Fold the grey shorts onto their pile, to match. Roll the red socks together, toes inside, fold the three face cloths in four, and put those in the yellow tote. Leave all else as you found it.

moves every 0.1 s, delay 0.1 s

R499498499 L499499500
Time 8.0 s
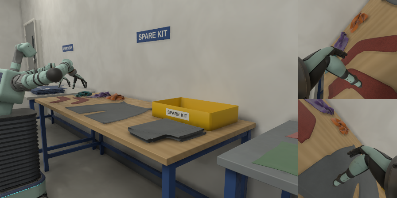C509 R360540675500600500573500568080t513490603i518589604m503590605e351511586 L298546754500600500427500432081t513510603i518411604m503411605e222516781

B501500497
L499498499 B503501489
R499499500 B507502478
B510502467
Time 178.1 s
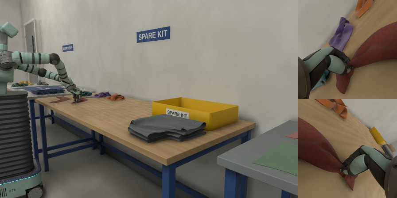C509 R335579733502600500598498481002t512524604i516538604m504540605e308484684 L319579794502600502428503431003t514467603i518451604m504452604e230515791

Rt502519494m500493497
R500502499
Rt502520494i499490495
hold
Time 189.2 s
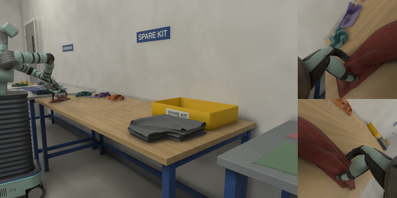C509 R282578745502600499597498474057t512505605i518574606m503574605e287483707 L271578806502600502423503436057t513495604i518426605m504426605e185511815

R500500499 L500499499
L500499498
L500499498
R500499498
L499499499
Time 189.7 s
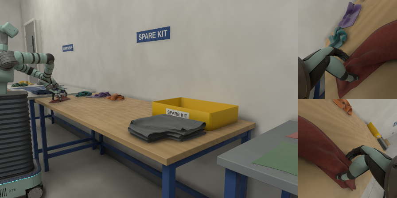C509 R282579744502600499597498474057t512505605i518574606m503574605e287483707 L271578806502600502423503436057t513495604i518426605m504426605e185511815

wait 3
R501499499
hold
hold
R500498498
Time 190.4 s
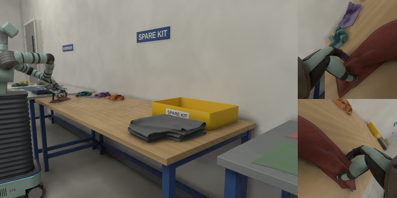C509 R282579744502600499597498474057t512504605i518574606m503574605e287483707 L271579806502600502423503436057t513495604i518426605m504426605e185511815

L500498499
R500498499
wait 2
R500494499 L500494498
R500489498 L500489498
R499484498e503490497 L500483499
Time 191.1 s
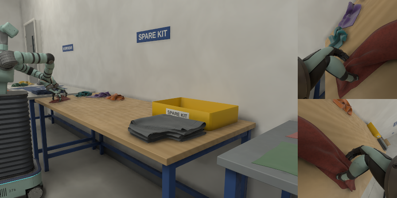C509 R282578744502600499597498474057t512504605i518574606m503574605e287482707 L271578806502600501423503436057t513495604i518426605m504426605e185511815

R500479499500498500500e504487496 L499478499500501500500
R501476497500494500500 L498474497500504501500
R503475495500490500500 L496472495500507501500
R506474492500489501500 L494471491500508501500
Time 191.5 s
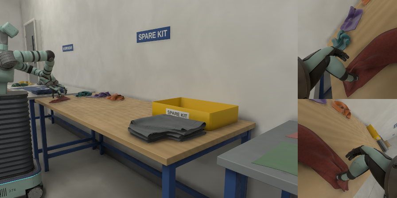C509 R282570744502600499598498479057t512504605i518574606m503574605e289476705 L271569806502600502421502438057t513495604i518426605m504426605e184506817

R508473489500489501500 L492469489499508501500
R510472486500488501500 L490467486499508501500
R512472485500488501500 L488466484500508501500e490475503
R514471482500489501500 L486464482500508501500
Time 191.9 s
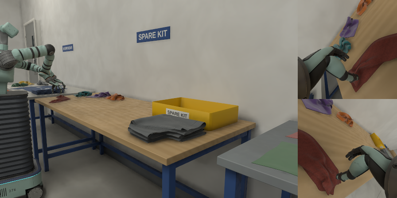C509 R286558740501600500600499496057t512505605i518574606m503574605e294463698 L267557802501600501414501449057t513495604i518426605m504426605e179497819

R515470481500490500500 L485464480499507501500
R513475483500492500500 L487469482499506501500
R510482487499494500500 L490477486499505501500
R506490493499496500500 L494488492
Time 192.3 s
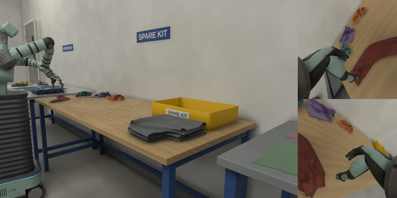C509 R292547733500600501599500512057t512505605i518574606m503574605e299452685 L261542794500600501409501458057t513495604i518426605m504426605e175487819

L498495497
hold
hold
B500500501
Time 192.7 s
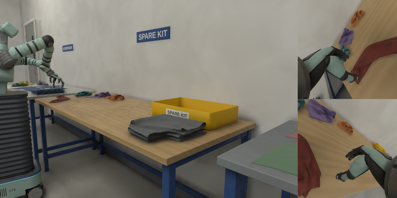C509 R294544731500600500599500515057t512505605i518574606m503574605e299450682 L260539792500600500408500460057t513495604i518426605m504426605e174485819

B499503509
B497508524
B495513541
R496498501500500500500 L496499502500500499500 B494518554
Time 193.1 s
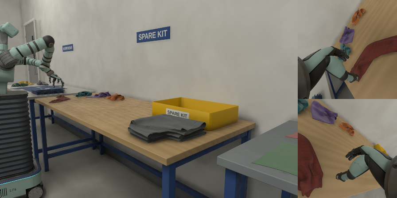C509 R292545735500600500598500519057t512505605i518574606m503574605e298450687 L256539795499600500410499457057t513495604i518426605m504426605e168485819

B492521562
B491521565
R499498499 B492520563
B493518556
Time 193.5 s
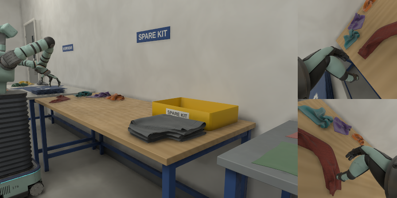C509 R272544757500600500593500536057t512505605i518574606m503574605e289450710 L226540810500600500419500441057t513495604i518426605m504426605e136485817

B495515544
B497509528
hold
hold
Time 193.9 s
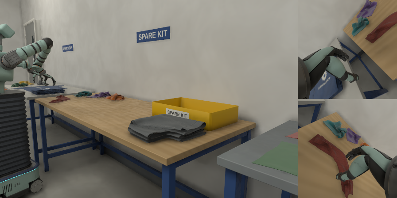C509 R256544770500600500588500548057t512505605i518574606m503574605e280450725 L204539816500600500427500431057t513495604i518426605m504426605e114485812

hold
hold
hold
hold
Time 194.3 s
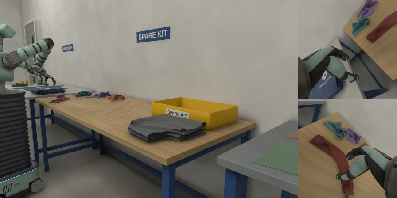C509 R257544770500600500588500548057t512505605i518574606m503574605e279450726 L205539816500600500428500431057t513495604i518426605m504426605e114485811

hold
hold
hold
hold
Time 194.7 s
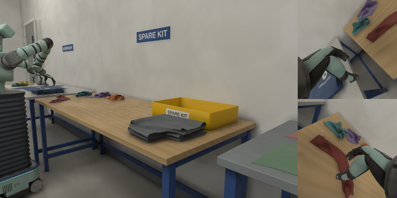C509 R257544770500600500588500548057t512505605i518574606m503574605e279450726 L204540816500600500428500431057t513495604i518426605m504426605e114485811

hold
R498500498500501501500
R496503496500502503500
R493506494500503506500
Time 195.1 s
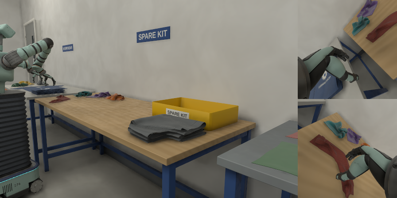C509 R257544770500600500588500548057t512505605i518574606m503574605e279450726 L204539816500600500428500431057t513495604i518426605m504426605e114485811

R489510492499505510500
R485513489499508513500
R481515487498511516500
R477516485497513518500
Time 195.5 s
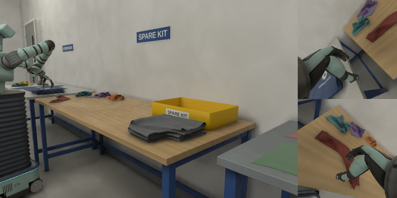C509 R251549767486599499590513540057t512505605i518574606m503574605e283455726 L204539816500600500428500431057t513495604i518426605m504426605e114485811

R474516484497515521500
R471515482496518523500
R469513481494522525500
R468510480492525527500
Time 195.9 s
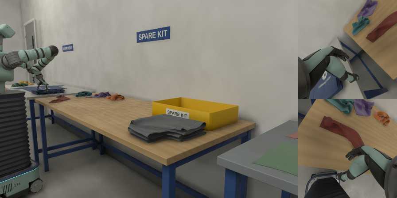C509 R239556761457590501589543518057t512505605i518574606m503574605e291468724 L204539816500600500428500431057t513495604i518426605m504426605e114485811

R468507481491527528500
R469503481489530529500
R472499482486533530500e520552470
R476495484483535531500e517554464
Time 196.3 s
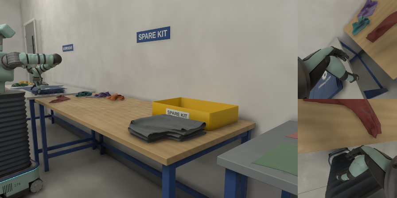C509 R224559753427567515563574477057t512505605i518574606m503574605e299486718 L204539816500600500428500431057t513495604i518426605m504426605e114485811

R481493486480537531500e514553459
R487491488477539530500e510551454
R493489490474540530500e505549448
R500489490472540531500e501545442
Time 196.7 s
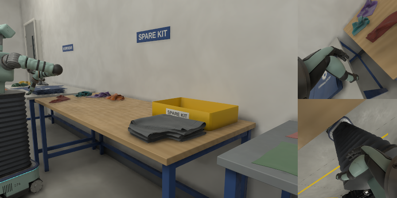C509 R215556748420540544502575434057t512505605i518574606m503574605e305509701 L204540816500600500428500431057t513495604i518426605m504426605e114485811

R508491489469540531500e497541437
R515494488466540531500e492535434
R520496487465539531500e487528431
R525498484464538531500e483520429
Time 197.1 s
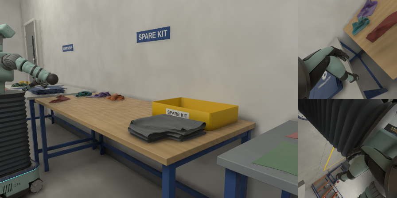C509 R218552745439536571433525430057t512505605i518574606m503574605e304526675 L204539816500600500428500431057t513495604i518426605m504426605e114485811

R529501480462537531500e479512429
R530503476462536532500e476504430
R531505473463535532500e474495433
R531506469464534532500e473487437
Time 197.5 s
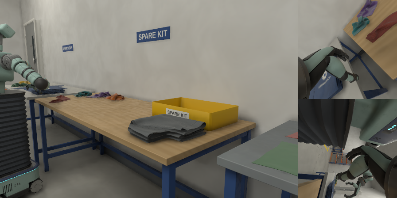C509 R231553737460556573411459483057t512505605i518574606m503574605e296531644 L204539816500600500428500431057t513495604i518426605m504426605e114485811

R530506466464532532500e473479442
R528505465465531532500e474473448
R526503463467530531500e475466454
R524502463469529530500e479461462
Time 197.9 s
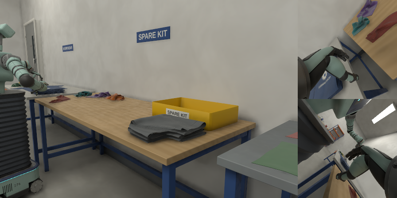C509 R245556722460574555447433552057t512505605i518574606m503574605e286521619 L204539816500600500428500431057t513495604i518426605m504426605e114485811

R525496465470528529500e488450471
R527487471472524526500e503438486
R525481482475519524500e515433502
R518479495478515522500e523439517
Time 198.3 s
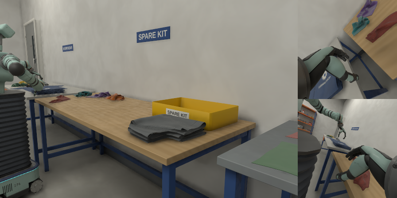C509 R256554707447575538503456590057t512505605i518574606m503574605e281499606 L204539815500600500428500431057t513495604i518426605m504426605e114485811

R512481508480511517500e528448531
R513491519482508504500e530458542
R519503523484506490500
R522509524485504482500
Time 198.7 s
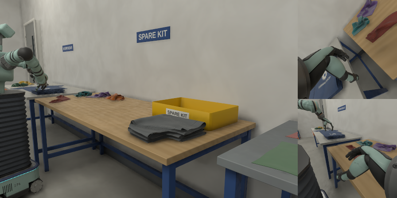C509 R264548709436573526526489596057t512505605i518574606m503574605e293475619 L204539816500600500428500431057t513495604i518426605m504426605e114485811

R521508523487504479500
R518506522490504479500
R515504520492503480500e509482545
R512501519493502481500e506484541
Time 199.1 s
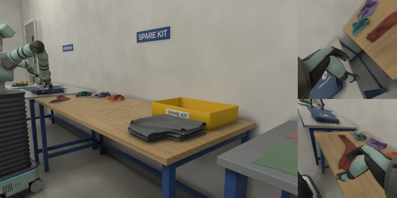C509 R273552718457589514530500595057t512505605i518574606m503574605e302463641 L204539816500600500428500431057t513495604i518426605m504426605e114485811

R509499518495501483500e503486539
R507498516496501485500
R504498514497501486500
R502497512499500488500
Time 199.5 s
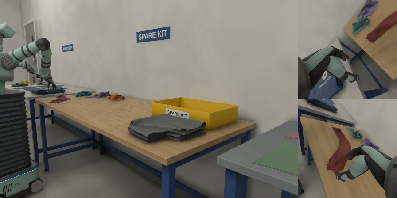C509 R279554727484599505533501594057t512505605i518574606m503574605e303457658 L204539816500600500428500431057t513495604i518426605m504426605e114485811

R501497509499500491500
R501497507499500493500
R500497505500499495500
R500498503500499497500
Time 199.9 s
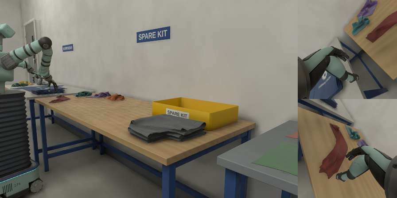C509 R280553732498600502533498594057t512505605i518574606m503574605e302454668 L204539816500600500428500431057t513495604i518426605m504426605e114485811

hold
hold
hold
R502497498501501499500
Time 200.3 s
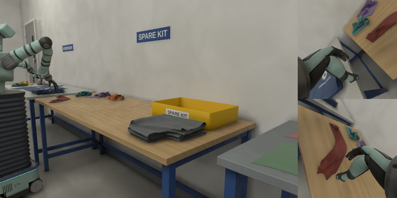C509 R280553733501600502532498595057t512505605i518574606m503574605e301454670 L204539816500600500428500431057t513495604i518426605m504426605e114485811

R512494496501503496500
R526488493502505493500
R539483488503508490500
R548480482503511488500
